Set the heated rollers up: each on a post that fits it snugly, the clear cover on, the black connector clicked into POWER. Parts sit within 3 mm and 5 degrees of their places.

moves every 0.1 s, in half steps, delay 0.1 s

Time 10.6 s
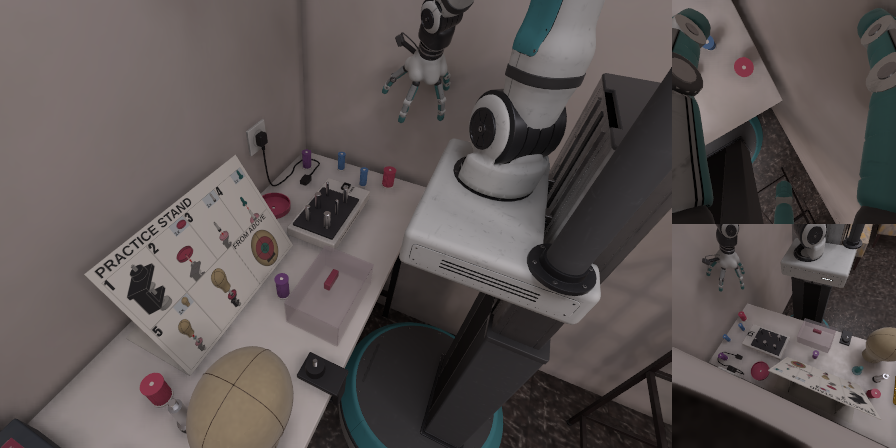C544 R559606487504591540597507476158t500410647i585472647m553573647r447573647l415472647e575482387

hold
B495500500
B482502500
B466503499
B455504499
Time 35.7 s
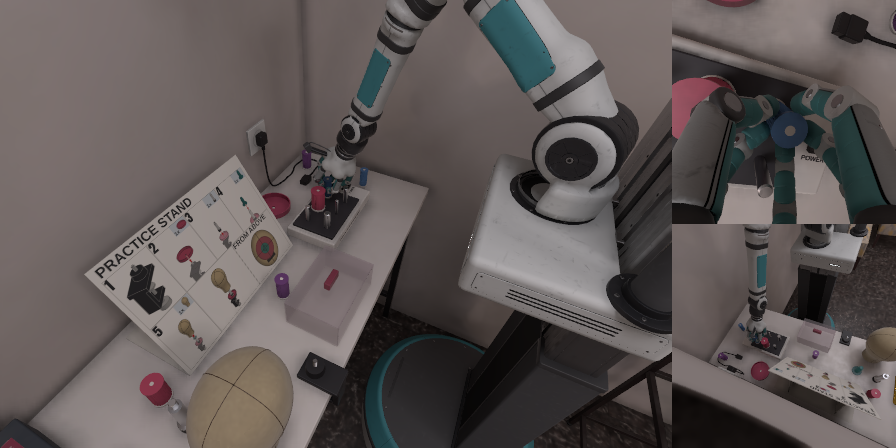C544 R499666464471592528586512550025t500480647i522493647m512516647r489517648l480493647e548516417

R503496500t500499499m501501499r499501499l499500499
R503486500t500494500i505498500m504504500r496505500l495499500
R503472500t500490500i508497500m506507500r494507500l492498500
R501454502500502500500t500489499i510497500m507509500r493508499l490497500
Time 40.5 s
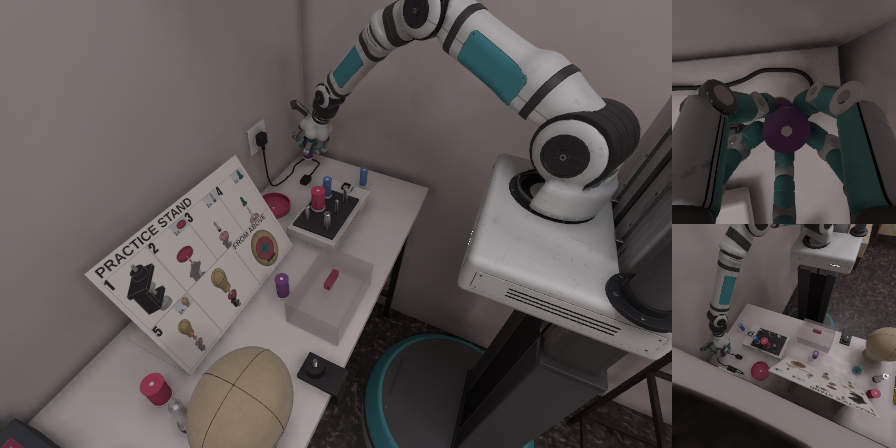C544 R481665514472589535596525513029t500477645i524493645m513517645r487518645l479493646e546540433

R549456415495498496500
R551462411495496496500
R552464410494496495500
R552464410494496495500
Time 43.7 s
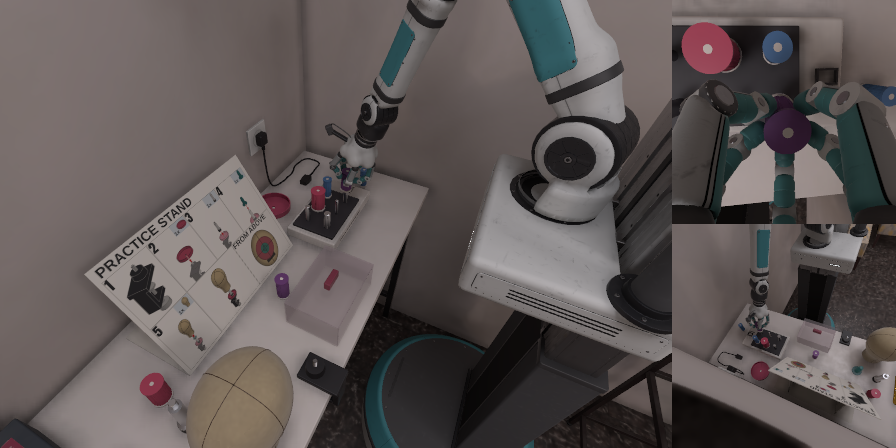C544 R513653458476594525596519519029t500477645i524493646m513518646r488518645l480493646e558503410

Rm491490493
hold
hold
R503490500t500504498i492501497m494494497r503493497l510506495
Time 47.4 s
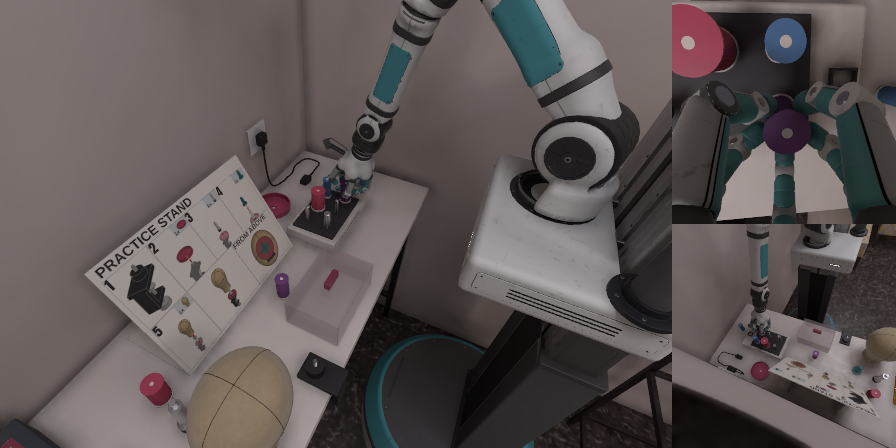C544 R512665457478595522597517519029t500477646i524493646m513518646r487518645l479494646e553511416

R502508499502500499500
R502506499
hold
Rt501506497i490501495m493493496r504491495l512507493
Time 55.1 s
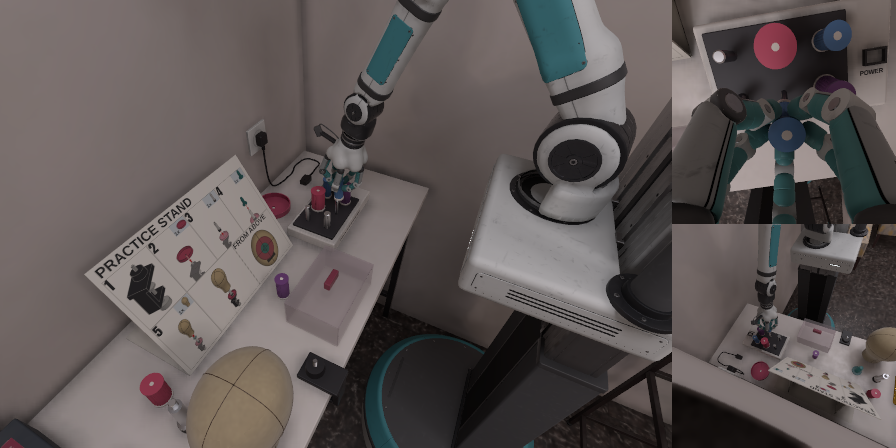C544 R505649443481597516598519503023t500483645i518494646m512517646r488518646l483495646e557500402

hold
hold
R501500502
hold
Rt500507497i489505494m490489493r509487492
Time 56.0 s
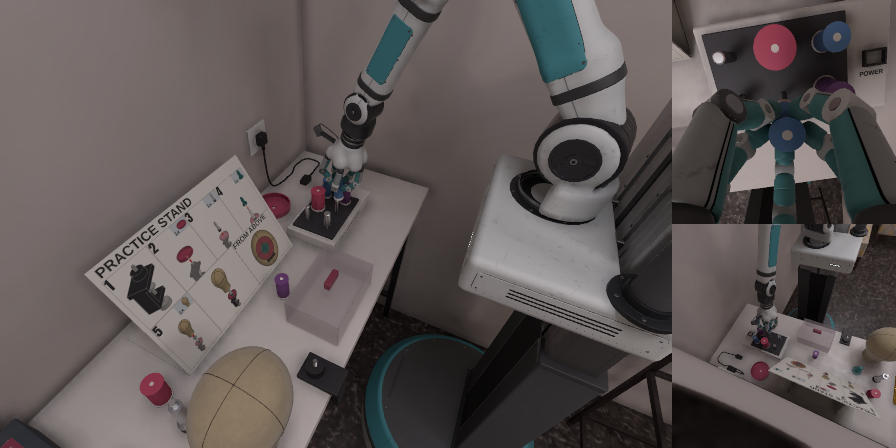C544 R505649443481597516598519503024t500483646i518495646m512517646r488518646l483495646e557500402

R502504499504500505500
R502506499505500506500
R502506499505500506500
R503506500
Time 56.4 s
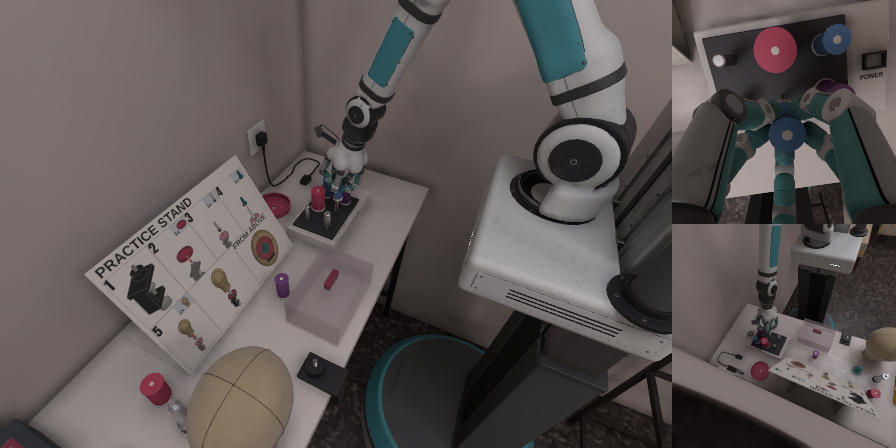C544 R505650443478596518597522504023t500483646i518495646m512517646r488518646l483495646e556500402

R503508500501500502500
R503510500
R503510500m490488491
R501508502
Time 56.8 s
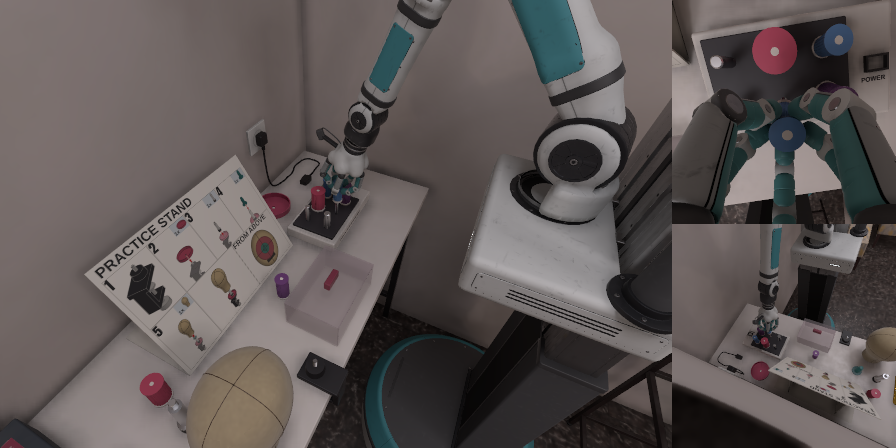C544 R505653443476595519597523504023t500483646i518495646m512517646r488518646l483495646e555501403

R502510499
R502510499
R503510500
R503510500
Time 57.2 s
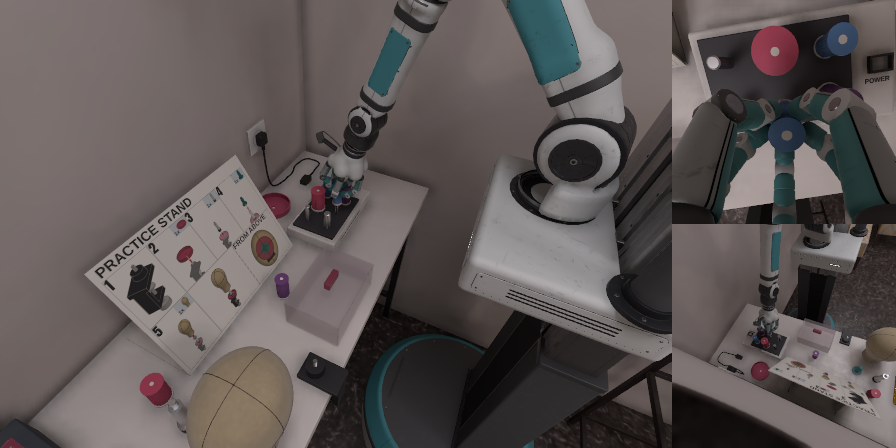C544 R505655443476595519597524504023t500483646i518495646m512517645r488518646l483495646e554503405

R503508500
R502508499
R503510500
R503510500
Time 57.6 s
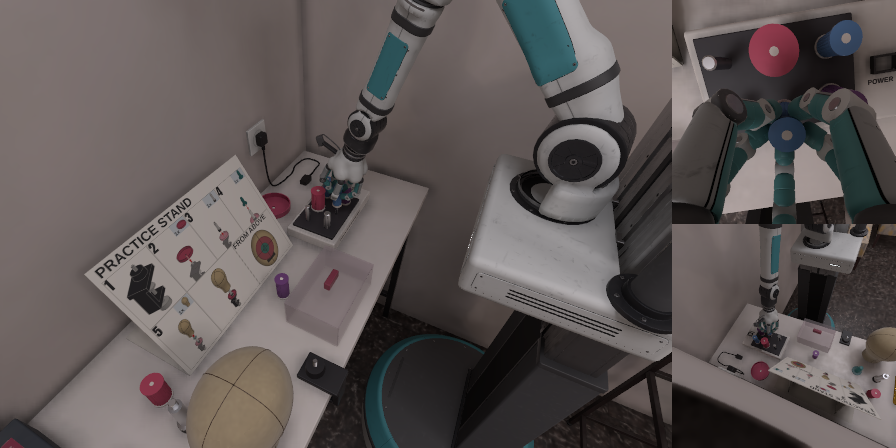C544 R505657443476595519597524504023t500483646i518495646m512517645r488518646l483495646e552504406

R503510500
R503508500
R503508500i490505495m490488492r510486491l513507491
R503510500
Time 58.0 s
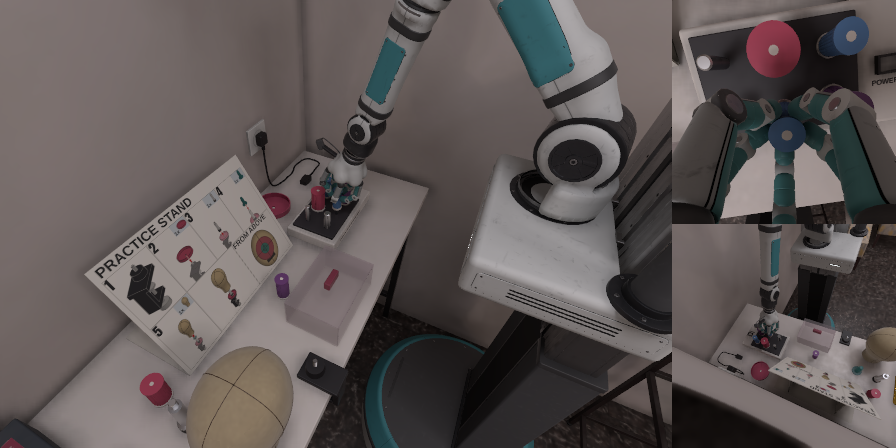C544 R505660444476595519597524504023t500483646i518495646m512517645r488518646l483495646e551506407

R502510499
R502510499
R503508500
R503508500
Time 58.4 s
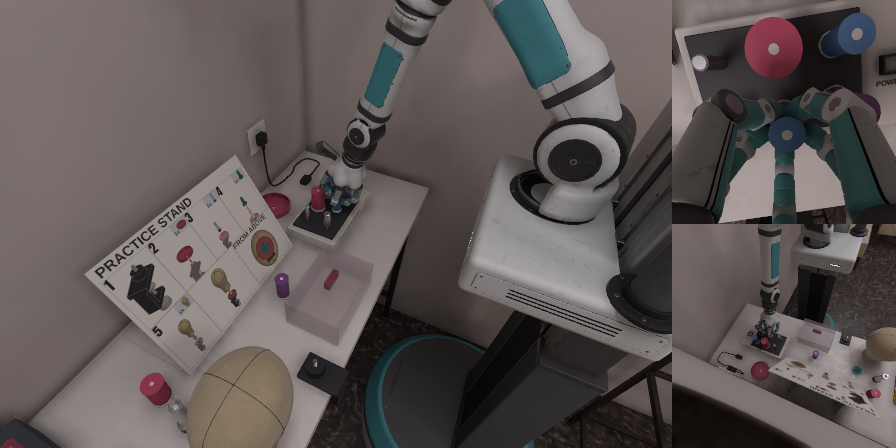C544 R505662443476595519597524504023t500483646i518495646m512517645r488518646l483495646e549508408

R502510499
R502510499
R503510500
R504510499
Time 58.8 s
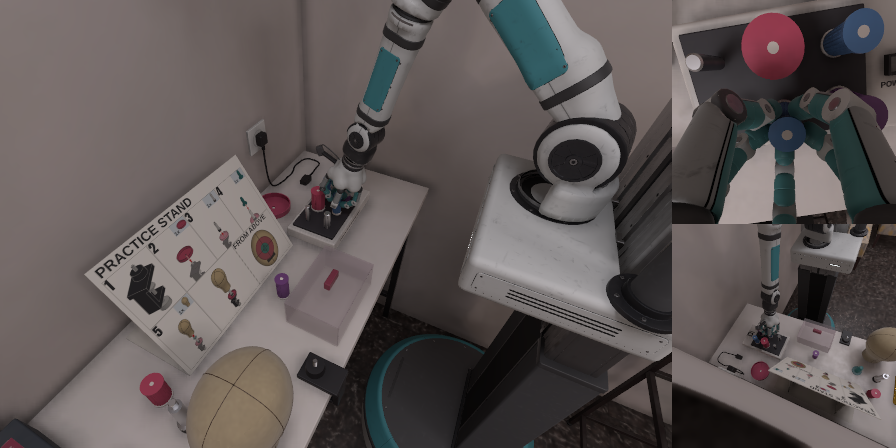C544 R505665443476595519597523504023t500483646i518495646m512517645r488518646l483495646e548510409

R502508499
R502504499
hold
hold
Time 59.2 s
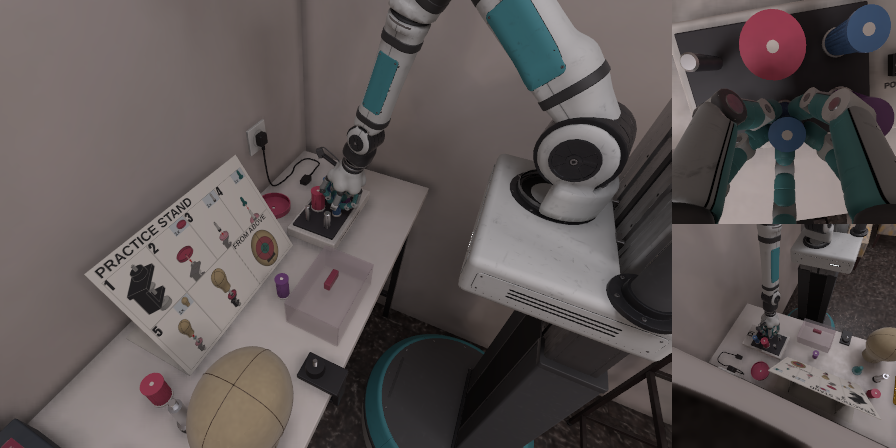C544 R505666443476595519597524504023t500483646i518495646m512517645r488517646l483495645e547511410

Rt500504498i495503498m495494497r505493496l507504497
R503500500t500499500i499500500m500499500r500499500l501500500
Ri501500500m500501500r500501500l499500500
Rm500501500r500501500
R502498499t500500499i501500499r500501499l499500499
R502494499t500499500m500501500r499501500
R503482500t500494500i505499500m503504500r497504500l495499500
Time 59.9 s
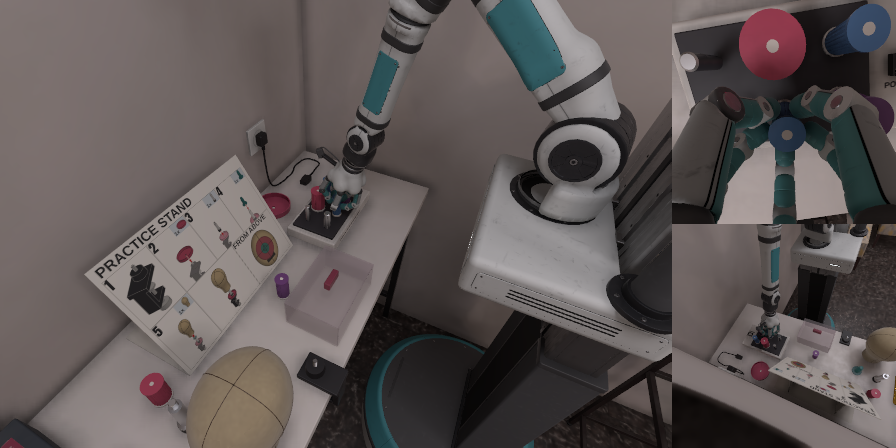C544 R505666443476595519597523504027t500481646i520494646m514519646r487519646l482494646e547511410

R502468499500498500500t500489500i508497500m506509499r495507500l491497500
R495464486502492499500t500487500i511496500m507510500r493509500l488496500
R485466474500482497500t500488501i511496501m508510501r492509501l487496501
R481476469501474494500t500489501i512496501m507510501r492509501l488496501
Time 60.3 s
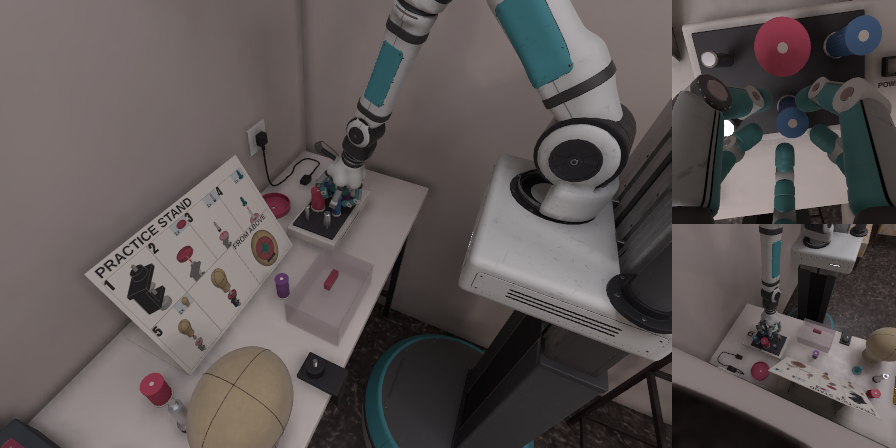C544 R504661442476595519597523507044t500471646i527491646m518525645r483525646l474491645e550507407

R483486468502466493500t500492501l491497501
R484490472502464493500t500495500m502503500r498503500
R486492475499466496500
R487494477498466497500m499499500
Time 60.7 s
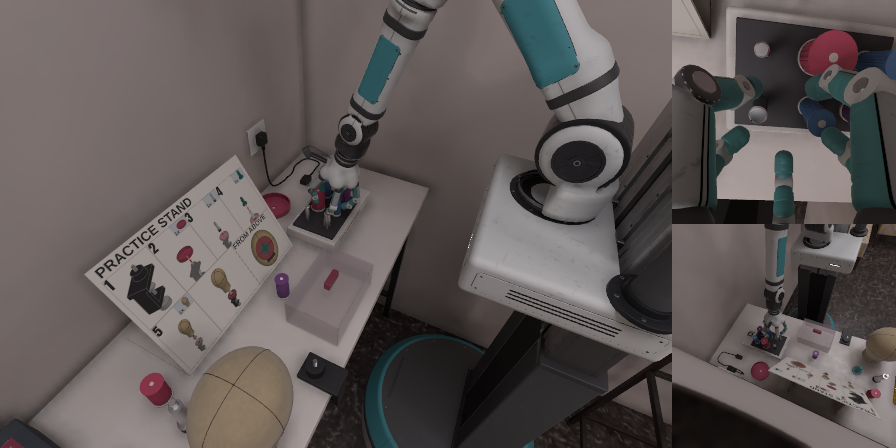C544 R500657435477596515593517533067t500459647i538488647m525534646r476533647l462488647e550504402

R486494475498462497500
R485494477498460497500
R486496478498462497500
R489498478498462497500
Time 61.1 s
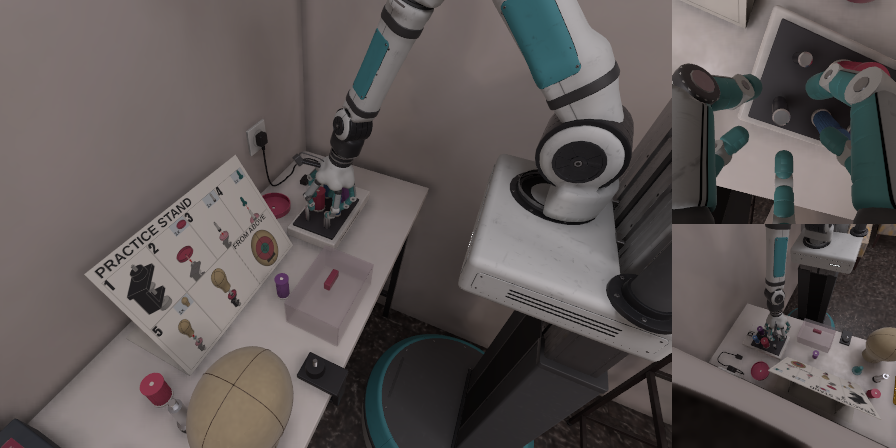C544 R496656429477597507581515557066t500459647i539488647m524534646r476533647l461487647e549504401

R490496480499462498500
R490496480499462498500
R490496480499462498500
R490498480499464498500
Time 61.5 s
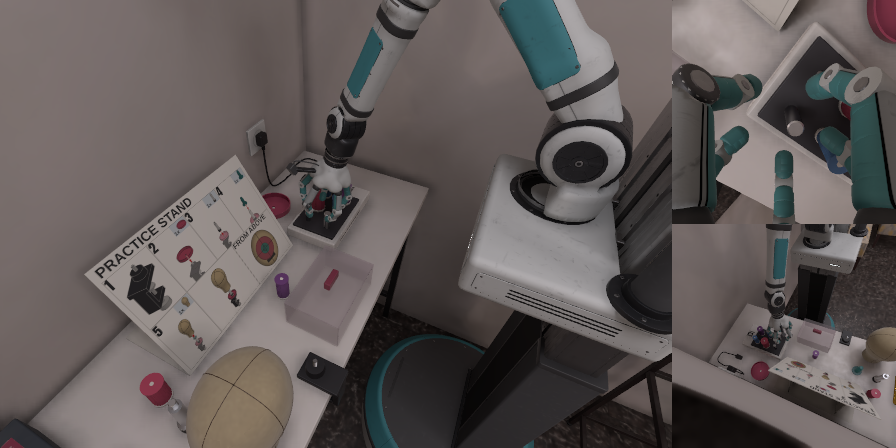C544 R494656425478598499562515577066t500459647i539488647m524534646r476533647l461487647e548505400

R488498481499464498500
R489496483499462498500
R491496482500462500500
R491498482500464500500
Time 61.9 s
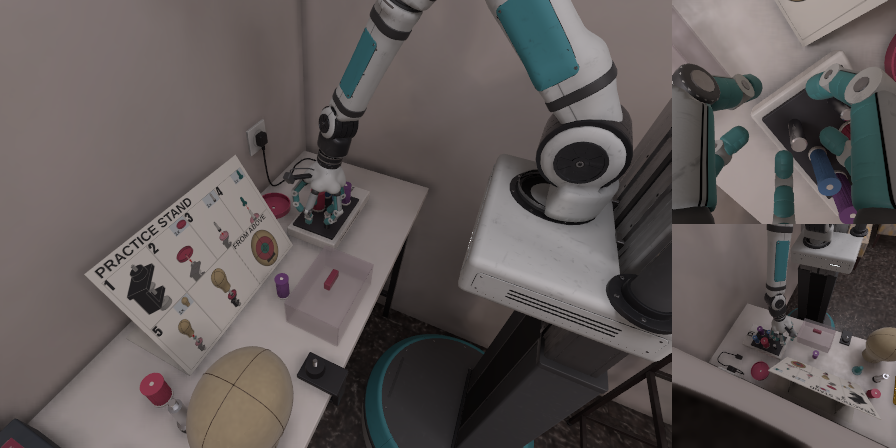C544 R491656420480598493538514591066t500459647i539488647m524534646r476533647l461487647e547505400

R491500482498464501500
R491498482498462501500
R489498483498462501500
R489498483498462501500
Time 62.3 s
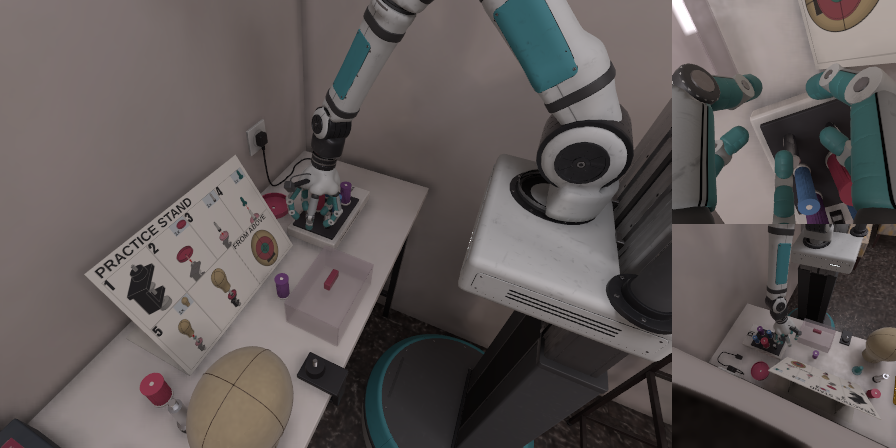C544 R488656416483598487510515598066t500459647i539488647m524534646r476533647l461487647e545507399

R491498482497464502500
R491498482497464502500
R491498482497462502500
R489498483497462502500
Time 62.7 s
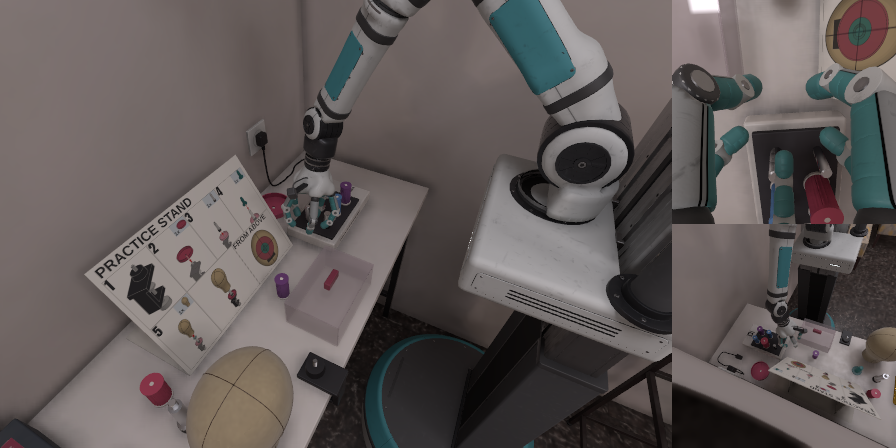C544 R486656412486597481482517597066t500459647i539488647m524534646r476533647l461487647e543508398

R489498483495464504500
R492500483496464505500
R492500483496464505500
R491500482496464505500
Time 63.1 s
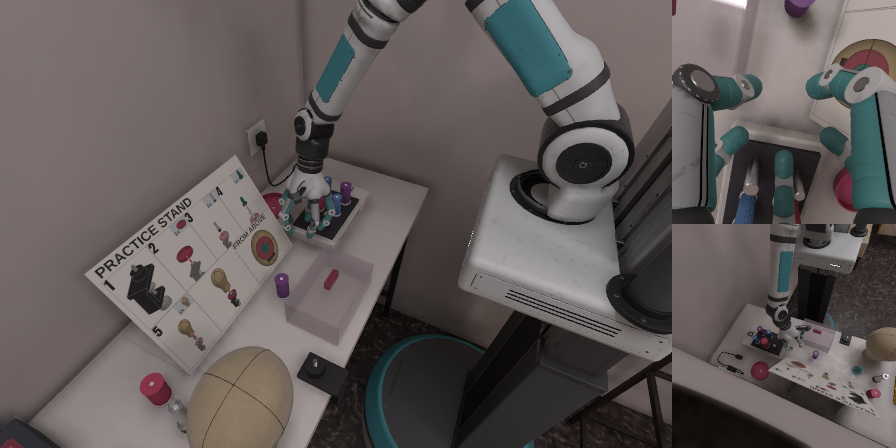C544 R483656408489596475455518588066t500459647i539488647m524534646r476533647l461487647e541510398

R488498481496464505500
R490498480495464506500
R491500482495464506500
R491500482495464506500
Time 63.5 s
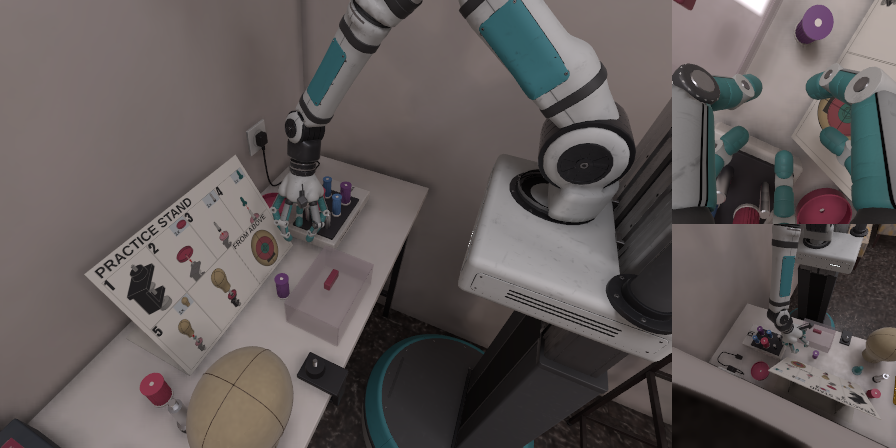C544 R481656403493595470432518571066t500459647i539488647m524534646r476533647l461487647e538512397

R488500481495464506500
R488500481495464506500
R490502480493464508500
R490500480493464508500
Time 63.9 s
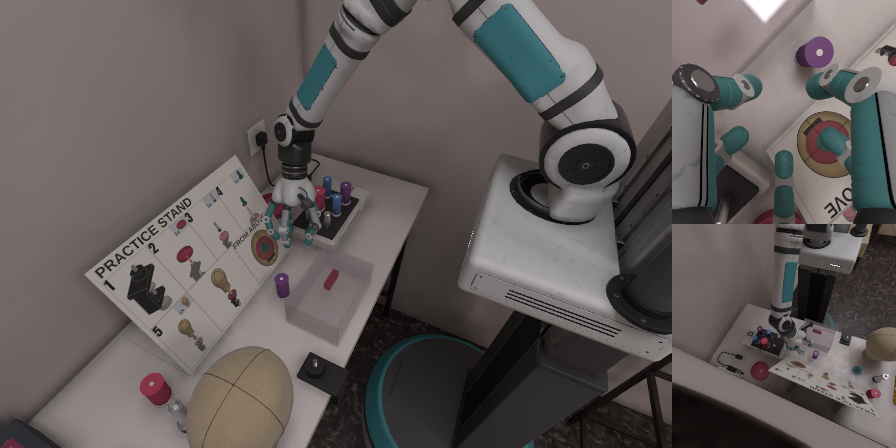C544 R478656399498594465415517549066t500459647i539488647m524534646r476533647l461487647e535515397

R489502478493464508500
R490502477493464508500
R489502478492464509500
R487504477492464509500
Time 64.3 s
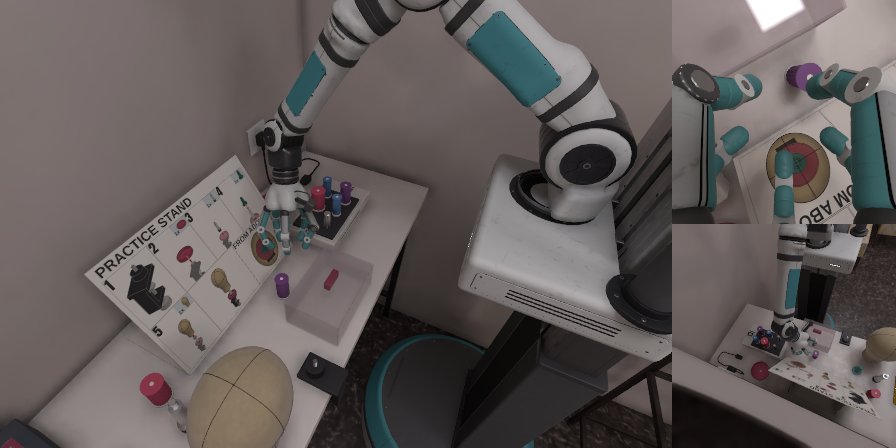C544 R475657394503592460404513523066t500459647i539488647m524534646r476533647l461487647e532518396

R488506474492464509500
R488508474492466509500
R488510474492468509500
R490512477492470509500
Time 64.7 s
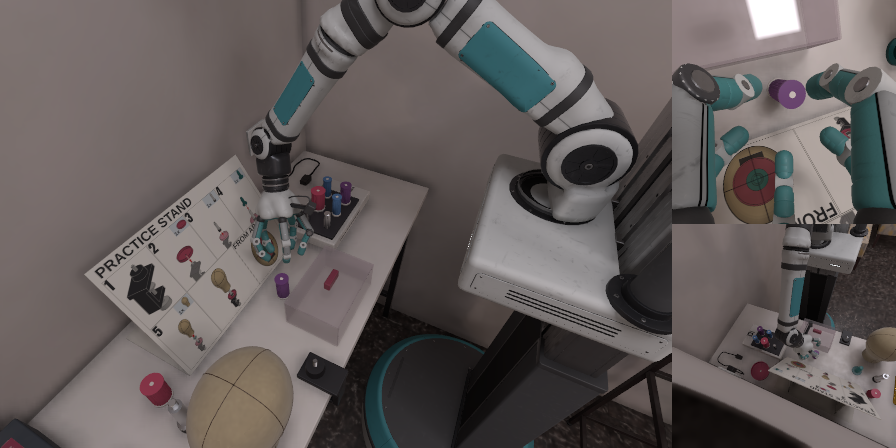C544 R472659388509589456400508496066t500459647i539488647m524534646r476533647l461487647e528523394

R493514480493474508500
R496518485496482505500
R500518490497488502500
R504512495497494502500
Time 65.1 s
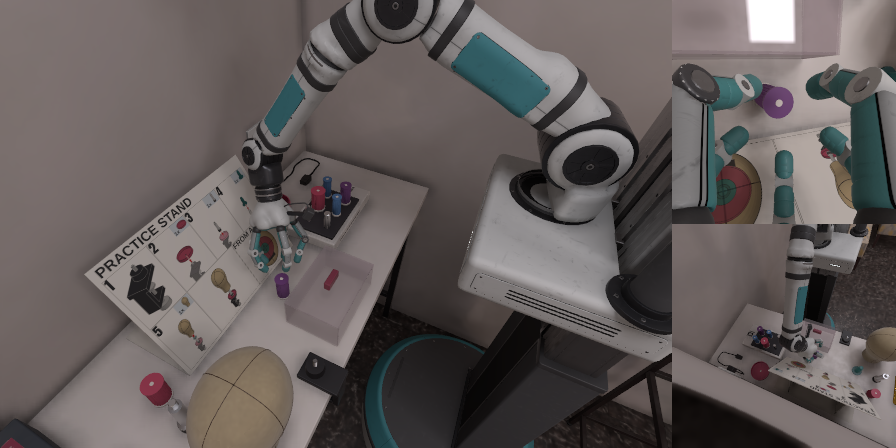C544 R470662384512588454402503480066t500459647i539488647m524534646r476533647l461487647e524528393

hold
R503498500
hold
R503500500t500501500i498500500m500499500r501499500l501500500
R503514498t500505500i495501500m498497500r503496500l504502500
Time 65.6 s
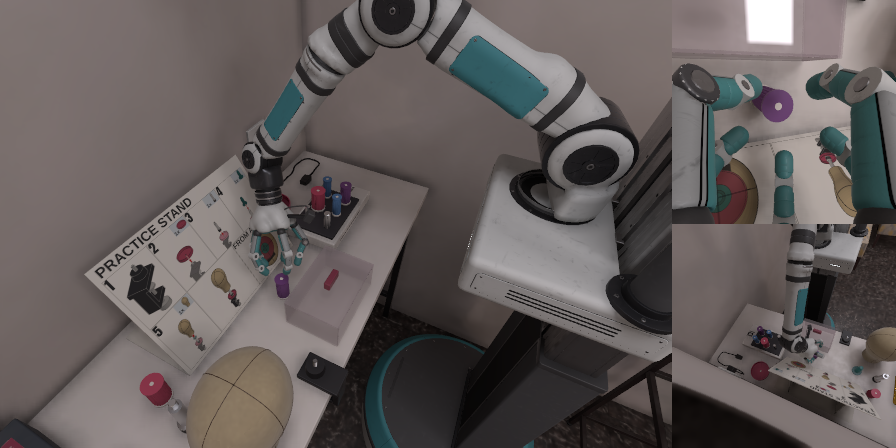C544 R470664383513588453403502477066t500459647i539488647m524534646r476533647l461487647e524529393

R502534496i495502500m497496500l505502500
R502546493t500505500i495502500m497496500r503496500l505502500
R503548490t500505500i495502500m497496500r503496500l505501500
R506540491t500505500i495502500m497496500r503496500l505501500
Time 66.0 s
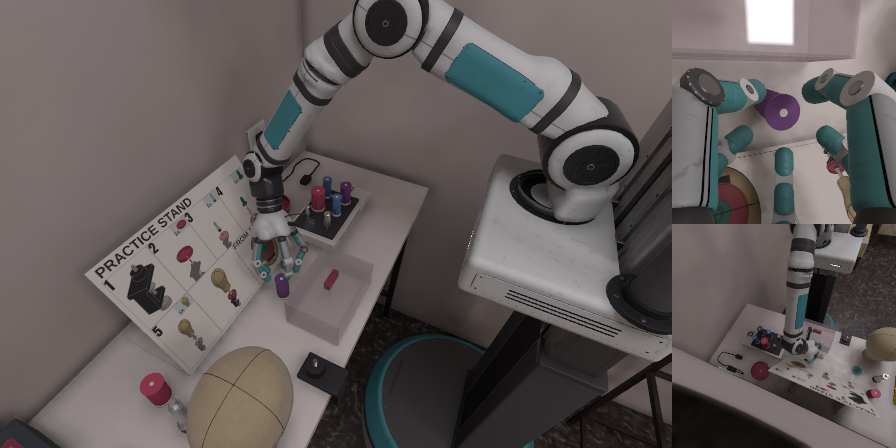C544 R470671382513588453403502477057t500464647i534489647m522530646r479530647l466489647e521534393

R507530492t500505500i495502500m497496500r503496500l505501500
R503516498t500505500i494502500m497496500r503496500l505502500
R503506500t500505500i494502500m497496500r503496500l505502500
Rt500505500i494502500m497496500r503496500l505502500
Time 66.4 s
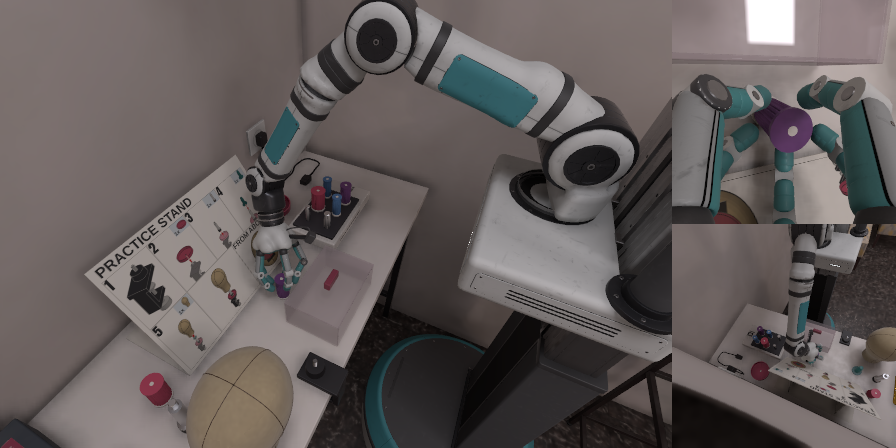C544 R471678380513588453403502477046t500470647i529491647m519526646r482526647l471490647e519539393

Rt500505500i494502500m497496500r503495500l505502500
Rt500505500i499500499m497496500r503495500l501500500
Rt500505500m497496500r503495500
Rt500501500m497496500r500499499
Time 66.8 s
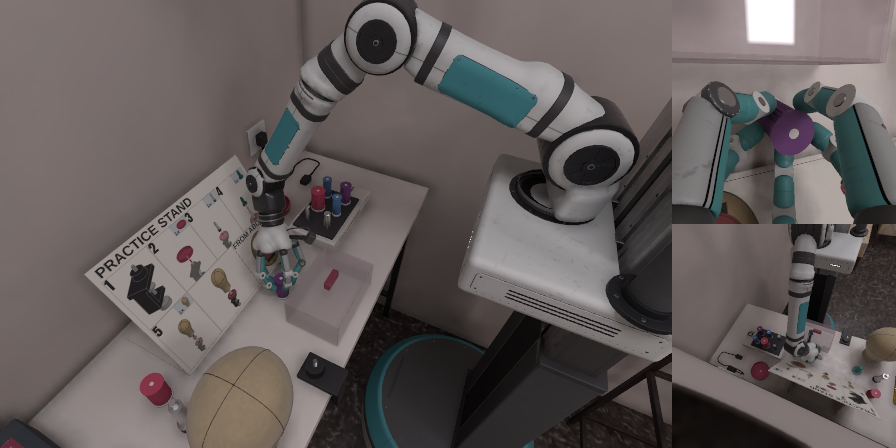C544 R471678380512588453403502477034t500477647i524493648m515521647r485521647l475492647e519539393

Rt500504498i492502497m497496498r504495497l507502497
Rt500508496i486505495m494492495r508490494l513504495
Rt500512494i482506492m491488492r511486492l517506492
Rl516505492
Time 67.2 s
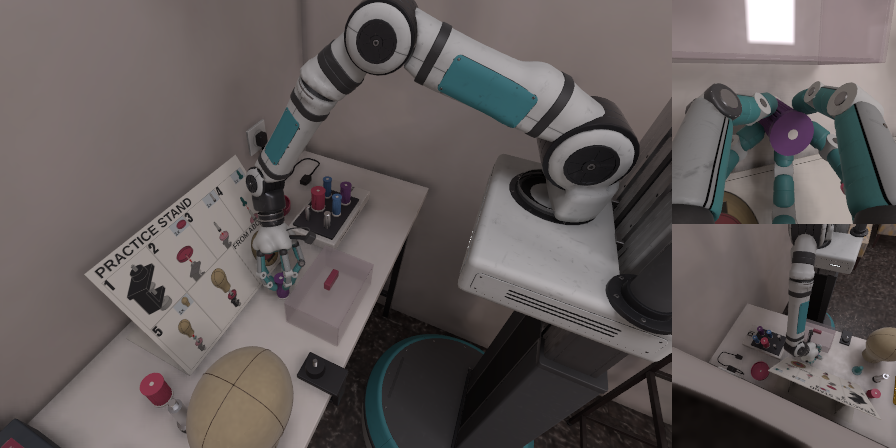C544 R471678380512588453403502477031t500478647i523493646m514519647r486520647l476492647e519539393

Ri485505493r510486492
hold
R503496500
R506478508500502500500
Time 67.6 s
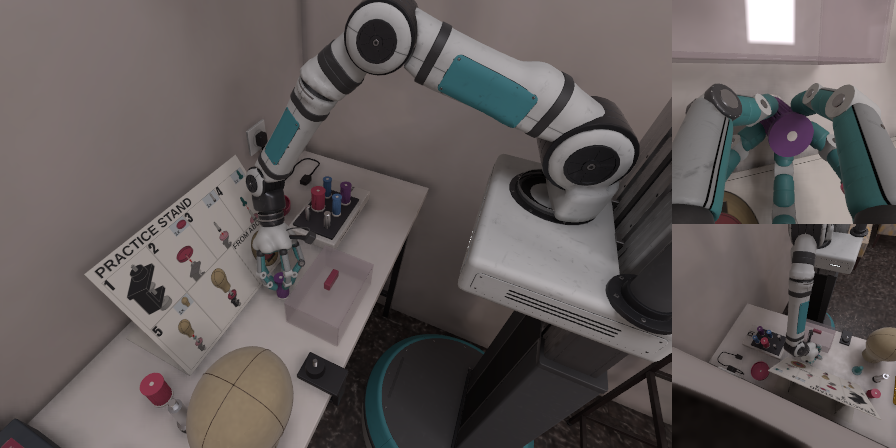C544 R471678380512588453403502477030t500478646i522493646m514519646r486519647l477493646e519539393

R506456518502506499500
R509450528503516498500
R513458533508526497500
R514466535509532496500
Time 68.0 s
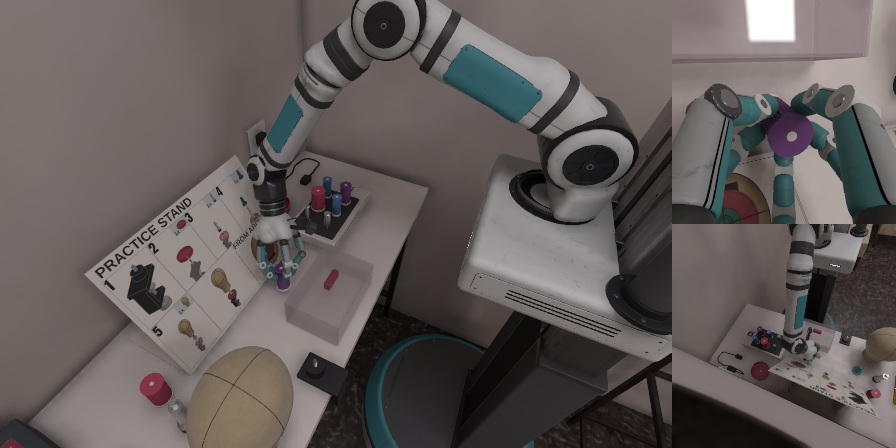C544 R472671384510588454402503483030t500478646i522493646m513519646r486519647l477493646e522533394

R511472532511534494500
R510478530510536493500
R509480528510536493500
R511482527509536496500
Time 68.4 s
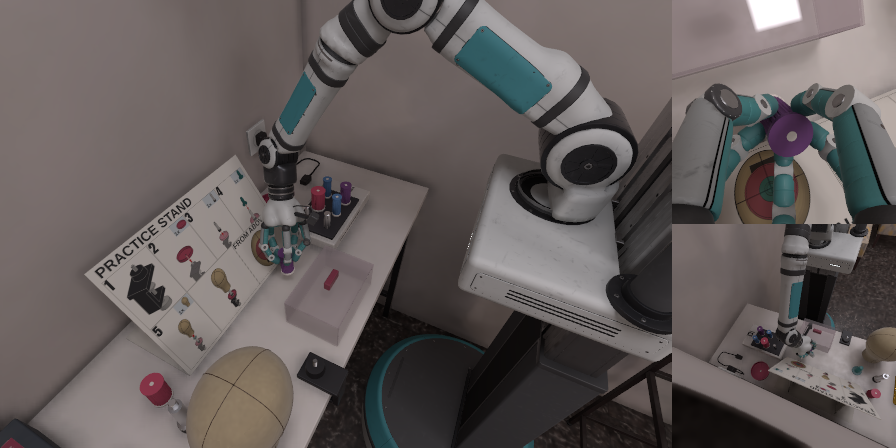C544 R474665391503591459401507509030t500478646i522493646m513519646r486519647l477493646e527525396

R509482526509534496500
R511484524509534496500
R509484526509536496500
R509486526508536497500i487505494l516503493
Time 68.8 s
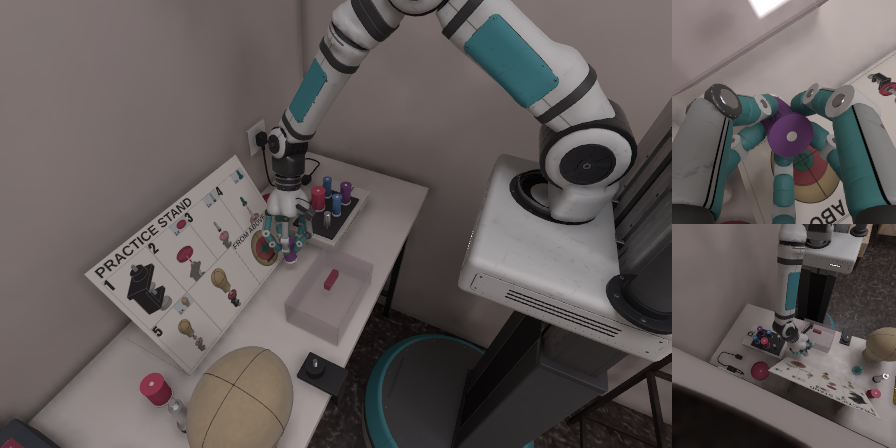C544 R475662397496594466407509536030t500478646i522493646m513519646r486519647l477493646e531519396

R511486524508536497500
R510486523506536498500
R510488523506536498500
R508488524506538498500
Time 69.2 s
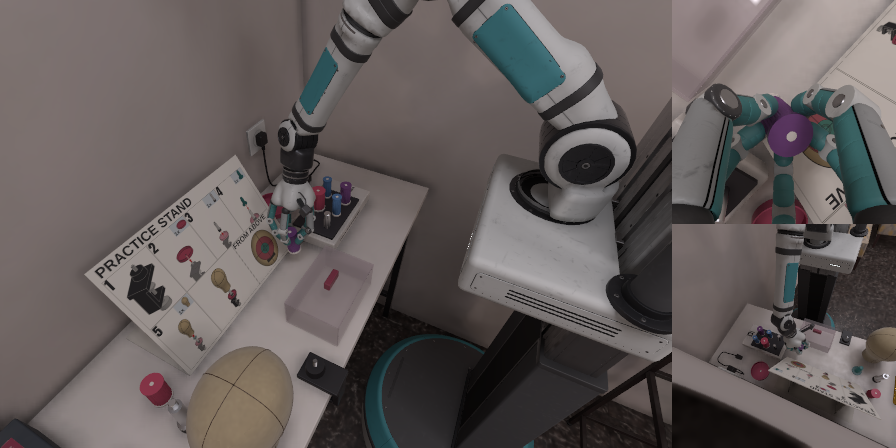C544 R476659402490596473421509560030t500478646i522494646m513519646r486519647l477492647e535515396

R508488524506538498500
R510488523506536501500
R510488523506536501500
R510488523504536499500
